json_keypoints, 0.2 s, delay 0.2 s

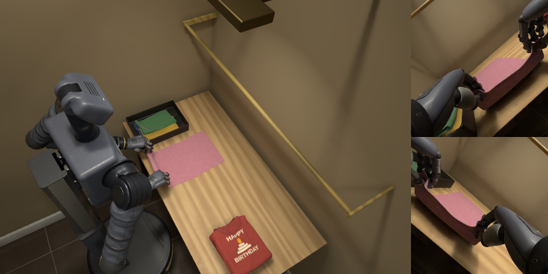R 287 -25 873, 46 3 -89, 88 6 46, 0, tips 16 43 123, 21 56 126, 4 56 125, -12 51 122, -28 53 109. L 320 162 875, 43 -19 -88, -81 35 -47, 0, tips 15 -46 121, 21 -56 125, 4 -56 124, -13 -53 121, -28 -55 109. Base. Camera -48 -697 2248, 39 44 -81, 78 -62 4
{"right": {"points": [231.6, -28.8, 979.6, 278.4, -25.5, 868.7, 296.1, -24.3, 878.0], "thumb": [16.1, 43.4, 122.7], "index": [20.8, 56.3, 125.8], "middle": [4.4, 56.4, 124.8], "ring": [-12.0, 50.5, 122.0], "little": [-28.0, 52.8, 108.9]}, "left": {"points": [268.5, 185.0, 980.3, 312.4, 165.6, 869.9, 328.5, 158.5, 879.3], "thumb": [14.9, -45.8, 121.0], "index": [20.6, -56.4, 124.6], "middle": [3.6, -56.3, 123.9], "ring": [-12.9, -53.0, 121.3], "little": [-27.9, -55.0, 109.4]}, "base": [0.0, 0.0, 0.000]}

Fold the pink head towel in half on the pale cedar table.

{"right": {"points": [276.8, -33.2, 1021.4, 314.2, -30.1, 907.0, 332.5, -28.6, 914.8], "thumb": [16.9, 54.5, 118.4], "index": [20.1, 45.1, 121.7], "middle": [4.6, 52.5, 122.8], "ring": [-12.0, 50.4, 122.0], "little": [-28.0, 52.7, 108.9]}, "left": {"points": [313.3, 176.1, 1022.3, 348.4, 160.1, 908.2, 365.2, 152.6, 916.2], "thumb": [16.4, -53.1, 118.1], "index": [20.9, -49.9, 122.3], "middle": [3.7, -55.7, 123.4], "ring": [-12.9, -52.9, 121.3], "little": [-27.9, -54.9, 109.4]}}
